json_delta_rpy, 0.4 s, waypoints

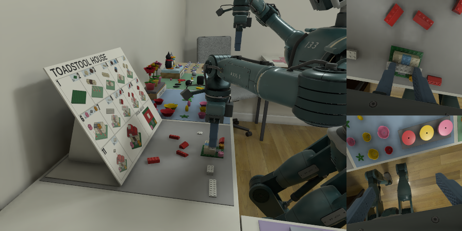R 329 -208 257, 0 0 -100, 0 -100 0, 110. L 386 251 39, 1 0 -100, -1 -100 0, 31. Base. Camera 367 942 363, 18 -92 -35, -98 -20 1

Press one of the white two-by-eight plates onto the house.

{"right": {"position": {"x": 0.3, "y": 0.2, "z": 0.6}}, "left": {"position": {"x": -0.3, "y": 23.7, "z": 10.7}, "rotation": {"roll": -0.5, "pitch": 0.3, "yaw": 0.7}, "grip": 0.63}, "base": {"forward": 0.1, "left": 0.1, "turn_left": 0.0}}
